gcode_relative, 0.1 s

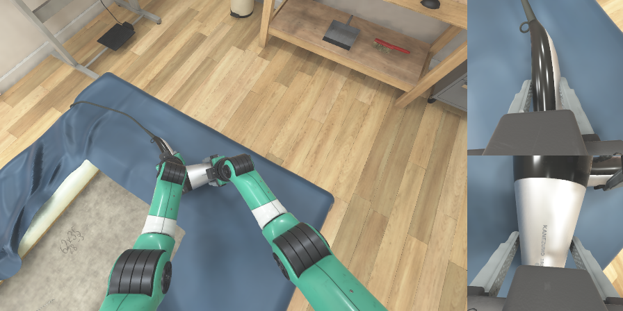R 487 39 112, 29 38 -88, 92 12 36, 70. L 565 170 118, 55 21 -81, 40 -91 4, 36. Base. Head -10 69. Camera 255 -10 840, 36 -6 -93, -17 -98 0

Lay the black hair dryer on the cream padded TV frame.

T1 G91 G1 X0.6 Y0.0 Z-0.4 A0.0 B0.0 C0.0 S79.9
T2 G91 G1 X0.0 Y0.0 Z0.0 A0.0 B0.0 C0.0 S71.9
